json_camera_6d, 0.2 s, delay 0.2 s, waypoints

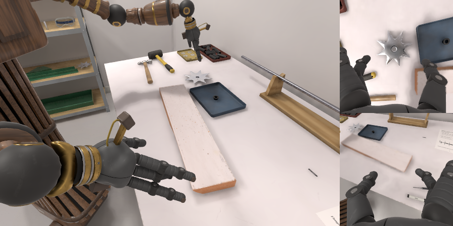R -34 94 420, 63 9 77, 68 42 -60, 88, tips 0 -54 145, 23 103 129, 0 52 147, -23 103 129. L 152 -333 1059, 31 72 63, 6 64 -76, 120, tips 0 70 145, 23 -102 129, 0 -68 147, -23 -102 129. Camera 571, -4 -78 -62
{"right": {"position": [-0.034, 0.094, 0.420], "rotation": [0.378, -0.902, -0.206, 0.680, 0.422, -0.600], "gripper": 0.088, "thumb": [0.000, -0.054, 0.145], "index": [0.023, 0.103, 0.129], "middle": [0.000, 0.052, 0.147], "ring": [-0.023, 0.103, 0.129]}, "left": {"position": [0.152, -0.333, 1.059], "rotation": [0.949, -0.275, -0.154, 0.062, 0.643, -0.764], "gripper": 0.120, "thumb": [0.000, 0.070, 0.145], "index": [0.023, -0.102, 0.129], "middle": [0.000, -0.068, 0.147], "ring": [-0.023, -0.102, 0.129]}}

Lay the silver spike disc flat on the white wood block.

{"right": {"position": [-0.031, 0.137, 0.454], "rotation": [0.378, -0.903, -0.206, 0.680, 0.421, -0.600], "gripper": 0.087, "thumb": [0.000, -0.054, 0.145], "index": [0.023, 0.103, 0.129], "middle": [0.000, 0.052, 0.147], "ring": [-0.023, 0.103, 0.129]}, "left": {"position": [0.154, -0.291, 1.094], "rotation": [0.947, -0.280, -0.156, 0.066, 0.647, -0.759], "gripper": 0.119, "thumb": [0.000, 0.069, 0.145], "index": [0.023, -0.102, 0.129], "middle": [0.000, -0.068, 0.147], "ring": [-0.023, -0.102, 0.129]}}
